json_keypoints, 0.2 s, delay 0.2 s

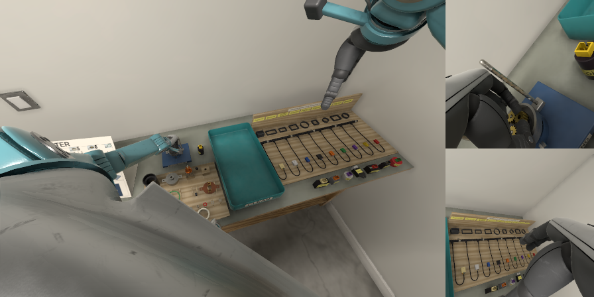R 458 22 577, 0 0 -100, 100 0 0, 96, tips 15 -12 123, 21 106 124, 4 106 125. L 396 545 52, 4 2 -100, -84 -54 -4, 4, tips 17 -33 106, 18 -58 108, 7 -44 65. Base. Camera 76 41 780, 51 33 -79, 55 -84 0
{"right": {"points": [458.4, 21.9, 696.9, 400.3, 21.9, 576.9, 516.3, 21.9, 576.9], "thumb": [15.0, -12.0, 123.1], "index": [21.2, 105.6, 124.3], "middle": [4.0, 106.3, 125.3]}, "left": {"points": [391.4, 541.6, 172.2, 386.0, 538.1, 51.8, 405.8, 550.9, 52.9], "thumb": [17.2, -32.8, 106.3], "index": [18.3, -58.3, 107.8], "middle": [6.7, -44.4, 64.6]}, "base": [0.0, 0.0, 0.000]}

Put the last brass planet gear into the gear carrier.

{"right": {"points": [458.4, 21.8, 696.9, 400.4, 21.9, 576.9, 516.4, 21.8, 576.9]}, "left": {"points": [391.9, 540.6, 169.1, 387.9, 538.0, 48.7, 405.0, 549.1, 49.7], "thumb": [17.4, -34.1, 104.8], "index": [18.7, -53.6, 105.3], "middle": [6.7, -44.5, 64.6]}, "base": [0.0, -0.2, 0.000]}
